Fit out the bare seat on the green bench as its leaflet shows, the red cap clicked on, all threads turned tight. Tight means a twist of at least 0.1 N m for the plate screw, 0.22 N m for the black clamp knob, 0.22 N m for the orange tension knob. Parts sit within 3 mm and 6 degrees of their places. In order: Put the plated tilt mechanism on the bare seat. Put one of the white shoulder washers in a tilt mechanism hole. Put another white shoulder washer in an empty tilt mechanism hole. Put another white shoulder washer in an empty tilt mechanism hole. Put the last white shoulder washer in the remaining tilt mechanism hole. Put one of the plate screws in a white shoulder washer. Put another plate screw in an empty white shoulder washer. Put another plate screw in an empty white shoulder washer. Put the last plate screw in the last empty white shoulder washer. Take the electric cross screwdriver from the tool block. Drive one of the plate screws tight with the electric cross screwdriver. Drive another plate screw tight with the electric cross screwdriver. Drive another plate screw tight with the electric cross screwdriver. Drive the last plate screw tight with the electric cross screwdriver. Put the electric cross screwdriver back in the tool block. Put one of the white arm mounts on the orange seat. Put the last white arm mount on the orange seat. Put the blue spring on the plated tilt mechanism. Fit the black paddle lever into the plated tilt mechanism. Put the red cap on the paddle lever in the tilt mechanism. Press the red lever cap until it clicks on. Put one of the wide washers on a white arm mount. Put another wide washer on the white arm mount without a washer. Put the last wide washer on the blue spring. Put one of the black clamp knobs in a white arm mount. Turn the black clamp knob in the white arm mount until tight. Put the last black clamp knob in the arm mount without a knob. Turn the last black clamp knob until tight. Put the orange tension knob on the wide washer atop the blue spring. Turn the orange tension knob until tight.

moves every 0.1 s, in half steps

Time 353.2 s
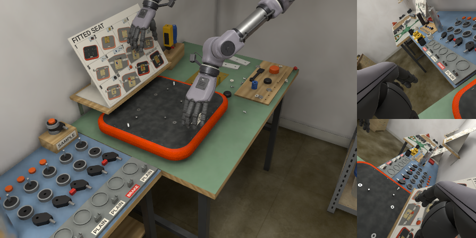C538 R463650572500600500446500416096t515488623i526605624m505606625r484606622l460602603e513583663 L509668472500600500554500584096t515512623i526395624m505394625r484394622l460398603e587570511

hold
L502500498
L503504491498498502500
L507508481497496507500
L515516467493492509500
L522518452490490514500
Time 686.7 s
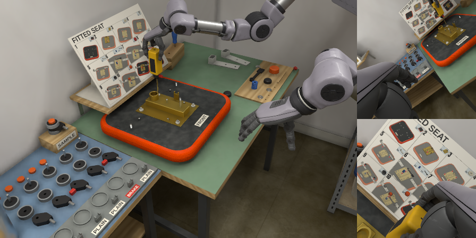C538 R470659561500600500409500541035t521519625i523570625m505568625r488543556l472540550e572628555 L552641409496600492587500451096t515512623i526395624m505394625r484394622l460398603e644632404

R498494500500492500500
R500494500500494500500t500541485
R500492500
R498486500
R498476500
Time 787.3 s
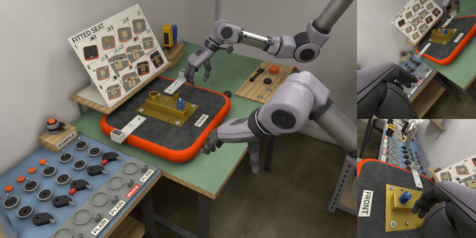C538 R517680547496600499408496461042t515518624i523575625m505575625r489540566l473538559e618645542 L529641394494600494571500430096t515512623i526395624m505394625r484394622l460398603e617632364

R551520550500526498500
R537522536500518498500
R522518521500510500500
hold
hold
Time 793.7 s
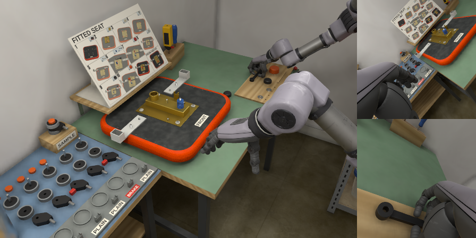C538 R594723621497600502437497578005t516531608i522560609m505543575r489540566l473538559e672630572 L529641394494600494571500430096t515512623i526395624m505394625r484394622l460398603e617632365

Rt500502501i500495500
Rt500503501i500495500
Rt500503500i500495500
Rt500501500i500499499m500500499
Rt501503498i500497497m500500497r500500498l500500499
R500502500500500498500t501506497i500495496r500500497l500500497
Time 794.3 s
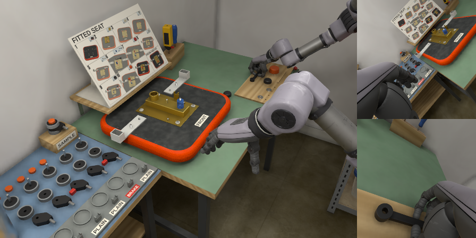C538 R594723621497600502437497578002t515533608i522556609m505544574r489540565l473538559e672630572 L529641394494600494571500430096t515512623i526395624m505394625r484394622l460398603e617632365

Rm500500497
Rt501506498i500494497m500500497r500500497
Rm500500497r500500497l500500498
Rm500500497l500500498
Rm500500497r500501497l500500498
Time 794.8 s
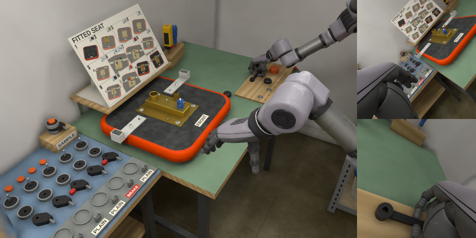C538 R594723621498600502437497578001t515533608i522555609m505544569r489540560l473538555e672631573 L529641394494600494571500430096t515512623i526395624m505394625r484394622l460398603e617632365

Rm500500497l500501498
hold
R500492500m500500497r500501498l500501498
R500482498
R493472497
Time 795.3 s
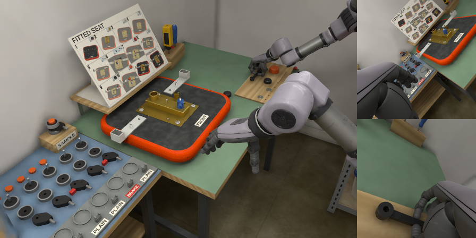C538 R594721621498600502437497578001t515533608i522555609m505544564r488542557l473539552e673629574 L529641393494600494571500430096t515512623i526395624m505394625r484394622l460398603e617632365

R482464491t501506498m500501498r500501499l500501499
R455458475
R430456461500498500500
R417460452
R410460449500498500500
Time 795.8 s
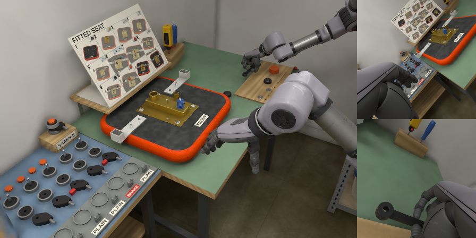C538 R580710614498600502437497577002t515533608i522555609m505545562r488543556l472540551e670631574 L529641394494600494571500430096t515512623i526395624m505394625r484394622l460398603e617632365

R406464447500498500500
R408468447500498500500
R407470445500498500500
R408472447500498500500
R412476450500498500500
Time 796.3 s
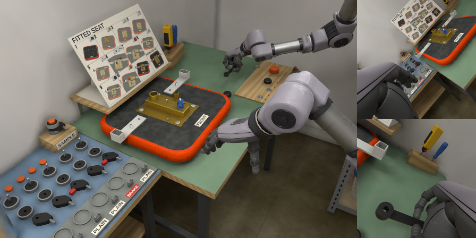C538 R555702599497600502435497576002t515533608i522555609m505545562r488543556l472540551e652642561 L529641394494600494571500430096t515512623i526395624m505394625r484394622l460398603e617632365

R421482457500498500500
R442492467500498500500
R461500476
R482502487
hold
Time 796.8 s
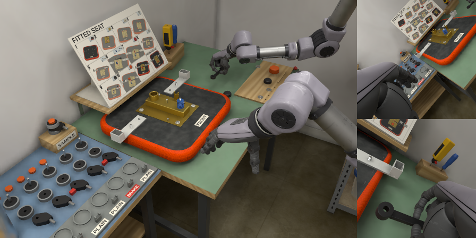C538 R541700591498600502434497575002t515533608i522555609m505545562r488543556l472540551e638646552 L529641393494600494571500430096t515512623i526395624m505394625r484394622l460398603e617632365

hold
R500500502
hold
B501501500
B505509501
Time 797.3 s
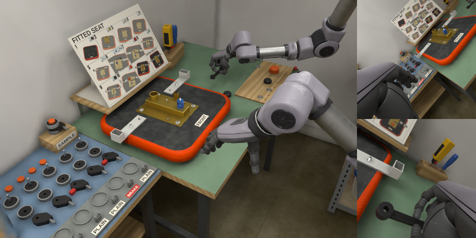C538 R541699592497600502434497575002t515533608i522555609m505545562r488543556l472540551e638646552 L529641393494600494571500430096t515512623i526395624m505394625r484394622l460398603e617632364

B513523501
B520536502
B523542502
B522540502
B517531502
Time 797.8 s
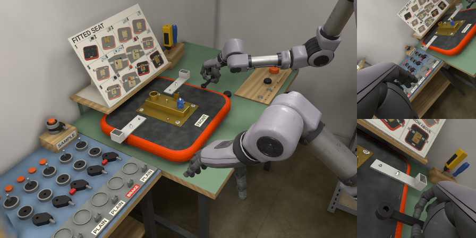C538 R528700572497600502434497575002t515533608i522555609m505545562r488543556l472540551e627646535 L518641373494600494572500430096t515512623i526395624m505394625r484394622l460398603e607632347

B510517501
hold
hold
hold
hold
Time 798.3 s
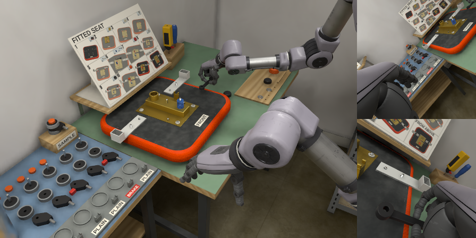C538 R527700570497600502434497575002t515533608i522555609m505545562r488543556l472540551e624646531 L516641372494600494572500430096t515512623i526395624m505394625r484394622l460398603e604632343

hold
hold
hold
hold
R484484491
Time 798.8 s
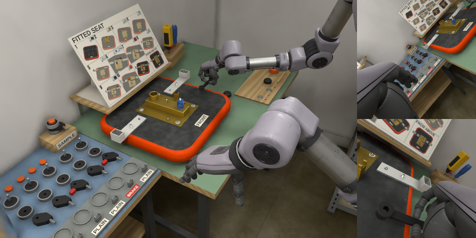C538 R527699570498600502434497575002t515533608i522555609m505545562r488543556l472540551e624646531 L516641371494600494572500430096t515512623i526395624m505394625r484394622l460398603e604632343

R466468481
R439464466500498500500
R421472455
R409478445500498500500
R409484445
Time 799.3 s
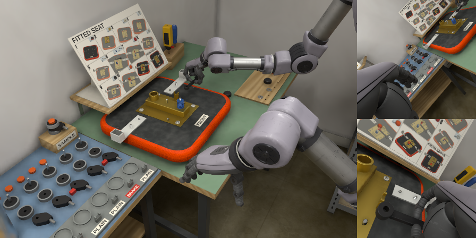C538 R508692559497600501433497574002t515533608i522555609m505545562r488543556l472540551e608646522 L516641371494600494572500430096t515512623i526395624m505394625r484394622l460398603e604632343

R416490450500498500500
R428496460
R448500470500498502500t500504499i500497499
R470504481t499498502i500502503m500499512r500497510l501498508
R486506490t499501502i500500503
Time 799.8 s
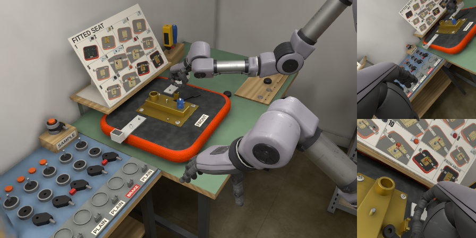C538 R493691550497600501432497573000t516538607i521551608m505543569r489541561l473538555e592641513 L516641371494600494572500430096t515512623i526395624m505394625r484394622l460398603e604632343

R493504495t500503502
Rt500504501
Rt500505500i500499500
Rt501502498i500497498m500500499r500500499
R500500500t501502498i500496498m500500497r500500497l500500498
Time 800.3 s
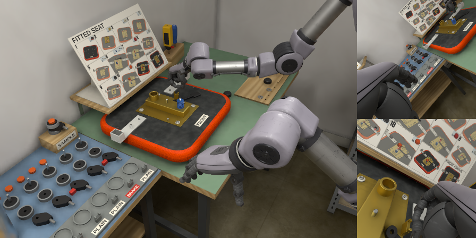C538 R493692550497600501432497573000t515541608i521551610m505544574r489540565l473538559e591640513 L516641371494600494572500430096t515512623i526395624m505394625r484394622l460398603e604632343

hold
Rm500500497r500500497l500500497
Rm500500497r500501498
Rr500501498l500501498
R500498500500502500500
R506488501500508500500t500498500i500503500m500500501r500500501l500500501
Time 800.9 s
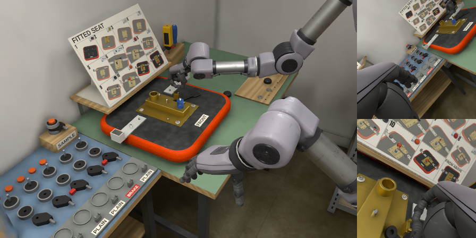C538 R493691550497600502433497574000t515540608i521550609m505544569r488541561l473539555e591640512 L516641371494600494572500430096t515512623i526395624m505394625r484394622l460398603e604632343

R513482504500514500500t500491500i501511500m500500504r500499503l500499503
R519492507500522500500t500488500i501515500m500500505r500499505l500499504
R524506510500530498500t500489500i501512500
R528516509500534498500t500494500
R528522509502534500500
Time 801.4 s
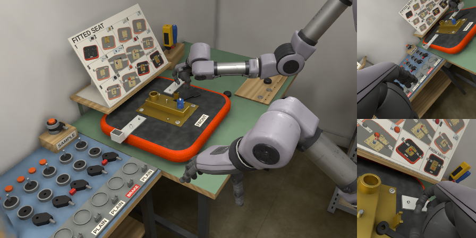C538 R499691552497600502453497588012t515527608i523565609m505544574r489540566l473538559e592641511 L516641371494600494572500430096t515512623i526395624m505394625r484394622l460398603e604632343

R526526508502530500500i500501500
R521524504500526498500
R513516504500518500500
R509512503500510500500
R504510501
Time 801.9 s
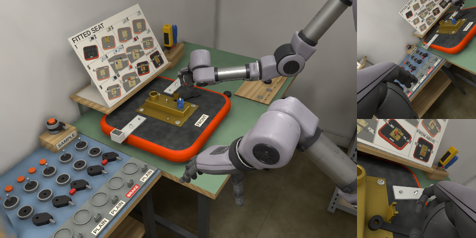C538 R503696553498600503469497595013t515527608i523566609m505544574r489540566l473538559e592641510 L516641371494600494572500430096t515512623i526395624m505394625r484394622l460398603e604632343

R502506502500502498500
R500500500500502500500
hold
R500500500
hold
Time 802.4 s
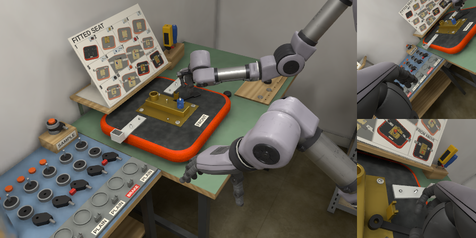C538 R503697553498600503470497595013t515527608i523566609m505544574r489540566l473538559e591641510 L516641371494600494572500430096t515512623i526395624m505394625r484394622l460398603e604632343

hold
hold
R500520500
R500540502
R500550502
R498546502
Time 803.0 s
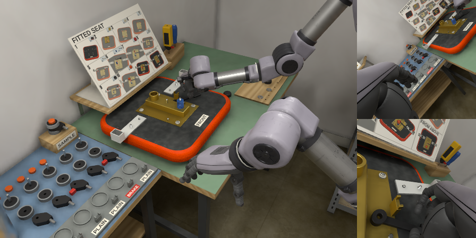C538 R503704554498600503470497595013t515527608i523566609m505544574r489540566l473538559e590640510 L516641371494600494572500430096t515512623i526395624m505394625r484394622l460398603e604632343

R500536500
R500526500
R500514500
R500504500500500500500
hold
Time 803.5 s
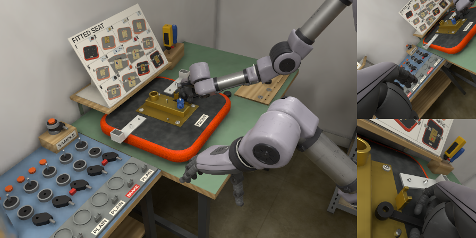C538 R503710554498600503470497595013t515527608i523566609m505544574r489540566l473538559e588639510 L516641371494600494572500430096t515512623i526395624m505394625r484394622l460398603e604632343

hold
Rt500500501
hold
hold
R502502500
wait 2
Rt500503500i500497500
Rt500504500i500495500
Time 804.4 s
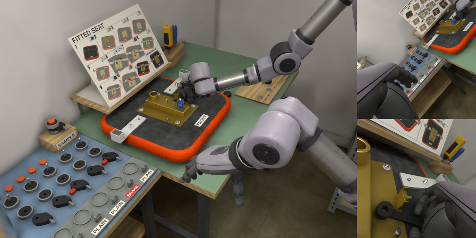C538 R503710554498600503470497595011t516528608i522564609m505544574r489540566l473538559e588639510 L516641371494600494572500430096t515512623i526395624m505394625r484394622l460398603e604632343

hold
Ri500495500
R500502500t500502500i500495500
Ri500495500
Rt500503500i500495500
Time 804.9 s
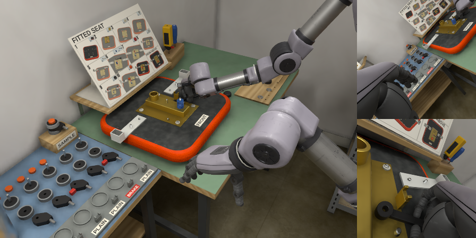C538 R503710554498600503470497595003t516532608i522557610m505544574r489540566l473538559e588639510 L516641371494600494572500430096t515512623i526395624m505394625r484394622l460398603e604632343

Rt500503501i500495500
Rt499500500i500499499
Rt500503499i500497498m500500498r500500498l500500499
Rt501505497i500495496m500500497r500500497l500500497
Rm500500497
Rt501506498i500493497m500500497r500500497
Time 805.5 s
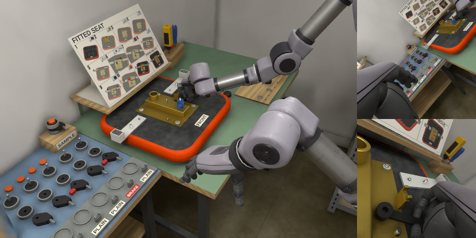C538 R503710554498600503470497595001t516533607i522555609m505544571r489540564l473538557e588639510 L516641371494600494572500430096t515512623i526395624m505394625r484394622l460398603e604632343

Rm500500497r500500497l500500498
Rm500500497l500500498
Rt501506498m500500497r500500497l500500498
Rm500500497l500501498
R500498500
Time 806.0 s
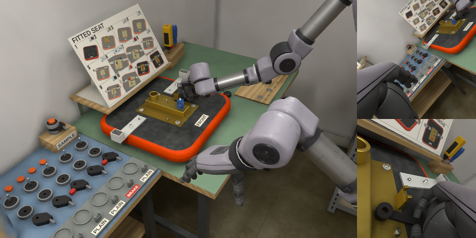C538 R503710554498600503470497595001t515533607i522555609m505544567r489540559l473538554e588639510 L516641371494600494572500430096t515512623i526395624m505394625r484394622l460398603e604632343

R500490500m500500497r500501498l500501498
R500478500
R500468500
R498456500500498500500m500501498r500501498l500501499
R491444497502492500500
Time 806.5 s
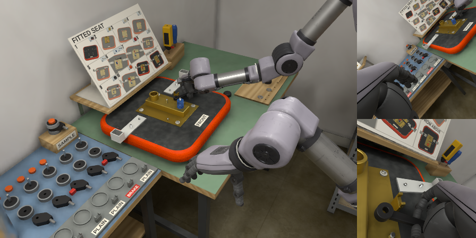C538 R503703554498600503470497595001t515533608i522555609m505544563r488541557l473539552e590640510 L516641371494600494572500430096t515512623i526395624m505394625r484394622l460398603e604632343

R485446495500482500500
R476460492500472498500
R474474490500466498500
R472480489500464500500
R474484490500466500500
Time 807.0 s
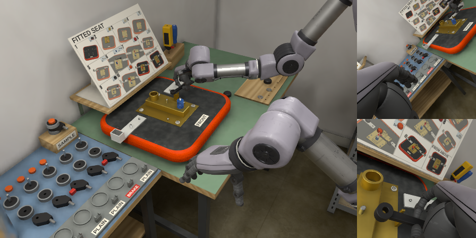C538 R497693551498600503447497585001t515533608i522555609m505545562r488542556l472540552e591641511 L516641371494600494572500430096t515512623i526395624m505394625r484394622l460398603e604632343

R476490492500472500500
R483494495500478502500
R489498496498486502500
R495502497498492500500
R496500501500496500500
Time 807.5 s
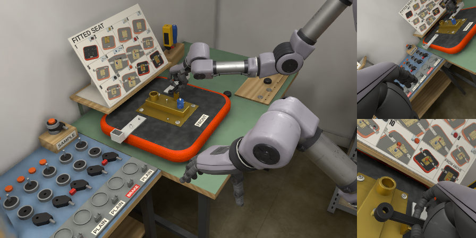C538 R493692550497600502432497574001t515533608i522555609m505545562r488542556l472540552e591640512 L516641371494600494572500430096t515512623i526395624m505394625r484394622l460398603e604632343

R498500500500498500500
hold
hold
hold
hold
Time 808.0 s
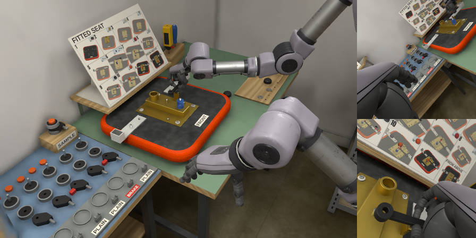C538 R493692550497600502432497573001t515533608i522555609m505545562r488542556l472540552e591640512 L516641371494600494572500430096t515512623i526395624m505394625r484394622l460398603e604632343

R490508500504504499500
R481514497510508498500
R481518495510508498500
R487522496506506499500
R496522499504504499500
